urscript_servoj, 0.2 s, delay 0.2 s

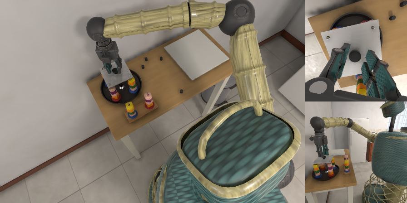R joints 120 2 81 88 -60 -85 -85, 623 266 187, 0 -1 -100, -22 -98 1, 38. Torso joints 467. Base. Camera 50 148 905, 44 -3 -90, -19 -98 -6
servoj([2.0890, 0.0342, 1.4153, 1.5343, -1.0476, -1.4780, -1.4895])
rq_move(169)
set_torso([0.467])
set_base([0.000, 0.000, 0.0000])

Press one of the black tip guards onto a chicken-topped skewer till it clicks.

servoj([2.0822, 0.1201, 1.4145, 1.5192, -1.0615, -1.5249, -1.5760])
rq_move(196)
set_base([0.000, 0.000, -0.0002])
